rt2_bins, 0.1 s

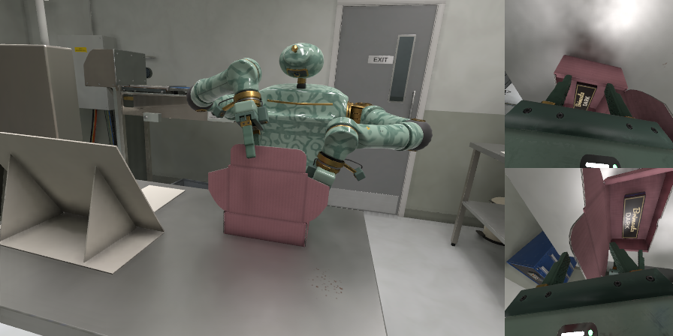R 638 -36 225, 35 26 -90, -93 -2 -37, 74. L 562 101 78, 1 -30 -95, 100 2 0, 62. Base. Camera 1331 143 400, -93 -24 -28, -27 96 4

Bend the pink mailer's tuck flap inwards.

0 128 128 128 128 128 128 83 128 128 128 128 128 128 111 128 128 128
